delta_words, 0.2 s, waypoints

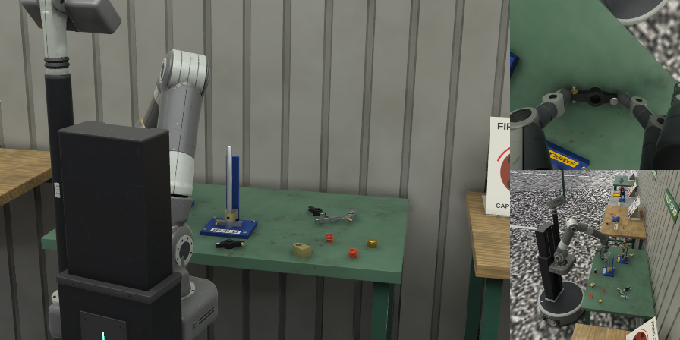R -280 734 2004, 0 100 0, -92 0 -39, 75, tips 0 -52 176, 30 121 161, 0 46 178, -30 120 161. Base. Camera 757, 0 27 96, 100 -1 0

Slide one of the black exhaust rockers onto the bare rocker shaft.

R right 21 up 64 cw 8 close 16t500509499i500484512m500487498r500483512 B500500500
